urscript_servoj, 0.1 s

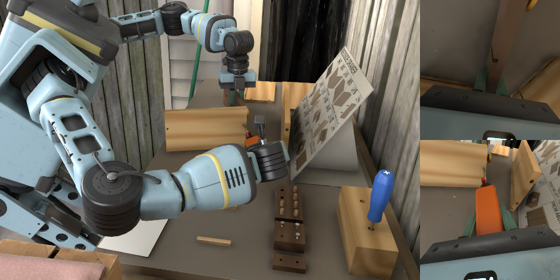R joints 75 66 -48 92 -48 60 -95, 543 -288 89, 21 87 -45, 95 -7 32, 42. L joints 132 7 -103 73 104 -82 -30, 560 -2 107, -1 0 -100, 100 -7 -1, 15. Torso joints 343. Base. Camera 263 -1046 551, 18 87 -46, 98 -20 0
servoj([1.3169, 1.1434, -0.8330, 1.6048, -0.8402, 1.0491, -1.6515]) # right
rq_move(158) # right
servoj([2.3122, 0.1144, -1.7991, 1.2803, 1.8209, -1.4350, -0.5152]) # left
rq_move(220) # left
set_torso([0.343])
set_base([0.000, 0.000, 0.0000])

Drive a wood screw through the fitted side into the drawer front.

servoj([1.3227, 1.1260, -0.8424, 1.6160, -0.8428, 1.0438, -1.6260]) # right
rq_move(181) # right
servoj([2.3117, 0.1046, -1.7925, 1.2868, 1.8207, -1.4175, -0.5076]) # left
rq_move(255) # left
set_base([0.000, 0.000, -0.0002])
